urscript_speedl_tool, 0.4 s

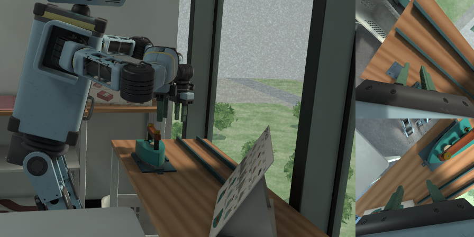R -32 361 1665, 0 100 0, 20 0 98, 60. L 39 461 2104, 0 100 0, 70 0 -72, 28. Base. Camera 1394, 1 21 98, 100 -6 0

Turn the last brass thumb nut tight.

halt
